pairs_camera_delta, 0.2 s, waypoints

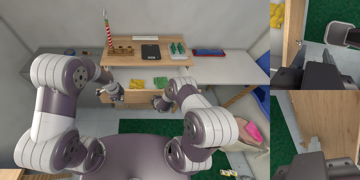R 149 72 891, -8 -14 99, 0 -99 -14, 0. L -86 59 717, 24 51 83, 0 85 -52, 50. Base. Head 0 55. Camera 825, 0 -58 -82

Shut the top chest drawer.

R: position x=+0 y=-33 z=+22 rotation rx=+2.5 ry=+0.0 rz=+0.0 grip=+1 | L: position x=+0 y=-1 z=+2 rotation rx=-0.2 ry=+0.0 rz=+0.0 | base forward=+0 left=+0 turn_left=+0.0 | head pan=+0.1 tilt=+0.0
